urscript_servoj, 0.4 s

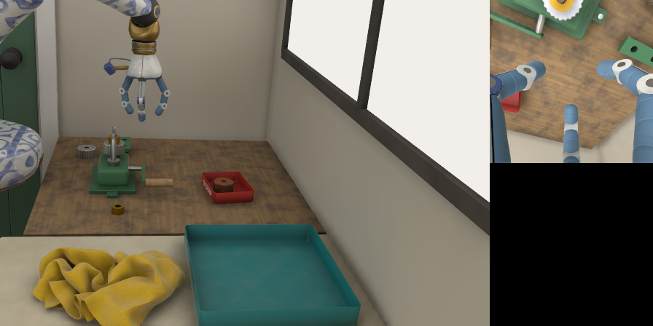R joints 42 48 80 110 -52 70 -26, 471 101 163, 2 -1 -100, 11 99 0, 64, tips 0 -40 146, 34 20 146, -35 20 147. Torso joints 524. Base. Camera 444 -1360 586, 19 92 -35, 98 -17 8
servoj([0.7302, 0.8388, 1.4001, 1.9153, -0.9132, 1.2160, -0.4605])
rq_move(141)
set_thumb([0.000, -0.040, 0.146])
set_index([0.034, 0.020, 0.146])
set_middle([-0.035, 0.020, 0.147])
set_torso([0.524])
set_base([0.000, 0.000, 0.0000])

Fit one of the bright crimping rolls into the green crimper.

servoj([0.6423, 0.7771, 1.4636, 2.1673, -0.9145, 1.0847, -0.2484])
set_thumb([0.000, -0.039, 0.146])
